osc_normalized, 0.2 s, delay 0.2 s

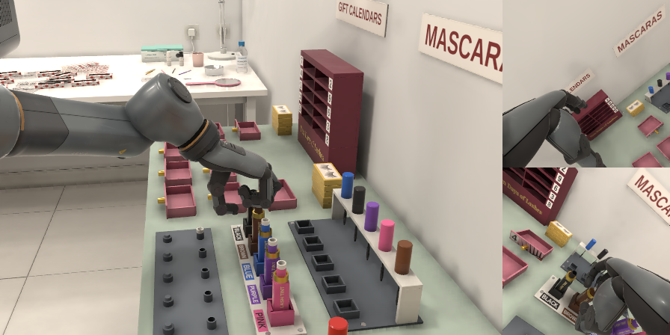R 523 -212 67, 9 0 -100, 100 4 9, 14, tips 17 25 108, 26 68 109, 6 44 72, -13 40 66. L 539 115 393, 0 0 -100, -100 0 0, 96, tips 17 13 122, 29 -106 123, 6 -107 125, -18 -107 121. Base. Camera 442 -925 448, 11 91 -39, 99 -12 0

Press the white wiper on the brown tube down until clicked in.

[0.015, 0.007, 0.041, 0.006, -0.018, -0.006, 0.75, 0.001, 0.012, -0.003, 0.000, -0.007, -0.003, 0.000, -0.005, -0.021, 0.000, 0.000, -0.007, 0.000, 0.000, 0.000, 0.000, 0.000, 0.000, -1.00, 0.000, 0.000, 0.000, 0.000, 0.000, 0.000, 0.000, 0.000, 0.000, 0.000, 0.000, 0.000, 0.000, 0.000, 0.000]
